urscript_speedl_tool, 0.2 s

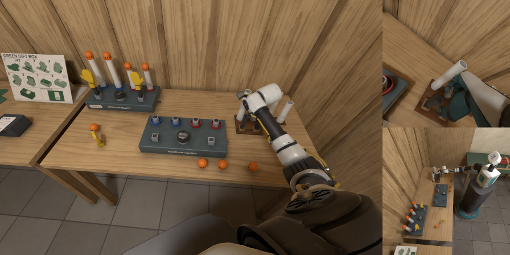R 293 573 614, 0 100 3, 11 -3 99, 23, tips 15 21 124, 15 74 125, 6 44 74, -10 40 66, -21 39 60. Base. Head -25 48. Camera 721, 0 75 66, 100 0 0

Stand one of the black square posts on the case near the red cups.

speedl(in_tool([0.001, 0.000, 0.026, 0.00, 0.00, 0.00]), a=5)
rq_move(194)
set_thumb([0.000, 0.000, 0.000])
set_index([0.000, 0.000, 0.000])
set_middle([0.000, 0.000, 0.000])
set_ring([0.000, 0.000, 0.000])
set_little([0.000, 0.000, 0.000])
set_base([0.000, 0.000, 0.00])
set_head([0.00, 0.00])
